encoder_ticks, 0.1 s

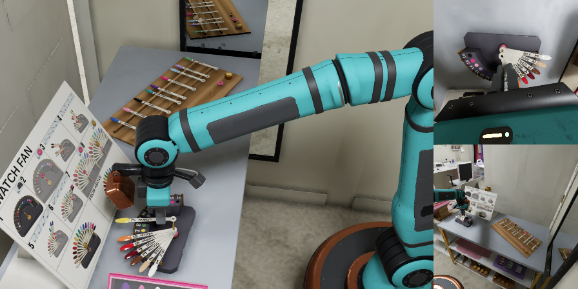R joints 2 6 104 0 69 2, 704 -20 848, 0 0 -100, 6 100 0, 8. Camera 697 738 1729, -11 -74 -66, -99 12 3
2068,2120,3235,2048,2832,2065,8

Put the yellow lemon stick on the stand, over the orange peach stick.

2069,2121,3236,2048,2830,2064,0
